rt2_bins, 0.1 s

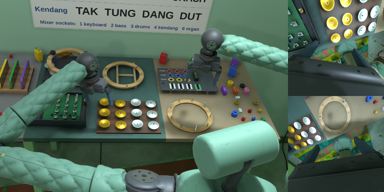R 640 48 282, 0 0 -100, 0 -100 0, 110. L 559 479 149, -2 -24 -97, -26 -94 24, 110. Base. Camera -487 271 1166, 74 1 -67, 10 -99 10

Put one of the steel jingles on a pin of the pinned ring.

0 128 128 128 128 128 128 0 130 119 128 129 127 123 0 128 128 128
